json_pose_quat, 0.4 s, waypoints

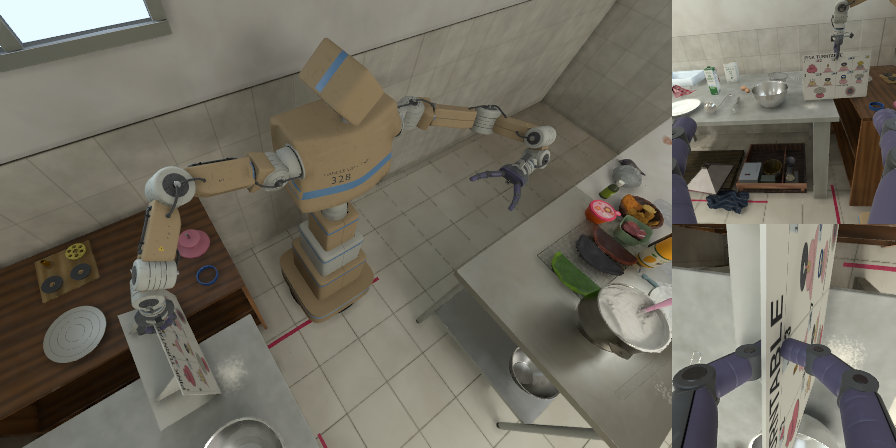R 202 -761 289, 0 -27 -96, -4 96 -27, 0, tips 0 -10 144, 0 4 144. L 436 290 499, 8 -99 -7, -100 -7 -5, 126, tips 0 75 146, 0 -74 147. Base. Camera 617 -505 1235, -40 34 -85, 56 83 7
{"right": {"position": [0.202, -0.761, 0.289], "rotation": [0.002, 0.019, -0.991, 0.135], "gripper": 0.000, "thumb": [0.000, -0.010, 0.144], "index": [0.000, 0.004, 0.144]}, "left": {"position": [0.436, 0.290, 0.499], "rotation": [0.452, 0.525, -0.510, 0.511], "gripper": 0.126, "thumb": [0.000, 0.075, 0.146], "index": [0.000, -0.074, 0.147]}, "base": [0.000, 0.000, 0.000]}

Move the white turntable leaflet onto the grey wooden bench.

{"right": {"position": [0.202, -0.761, 0.279], "rotation": [0.001, 0.019, -0.990, 0.136], "thumb": [0.000, 0.005, 0.136], "index": [0.000, -0.016, 0.133]}, "left": {"position": [0.435, 0.290, 0.499], "rotation": [0.452, 0.524, -0.510, 0.511]}}
